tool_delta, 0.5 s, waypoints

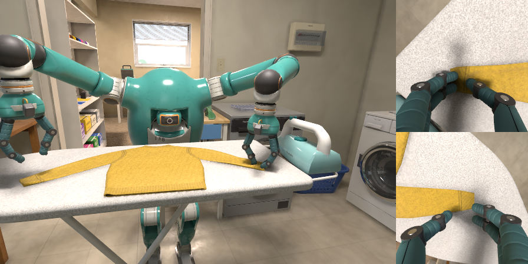R -411 209 516, 1 100 1, -63 1 -77, 33, tips 0 -26 146, 12 25 147, -12 25 147. L 192 268 622, -1 100 -1, -87 0 50, 14, tips 0 15 146, 12 -15 147, -12 -16 147. Camera 1165, 1 28 96, 100 -2 0

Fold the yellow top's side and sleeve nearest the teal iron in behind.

R500500500500500500501t500500500i500500500m500500500 L500501503499500500486t500490500i500510500m500509500
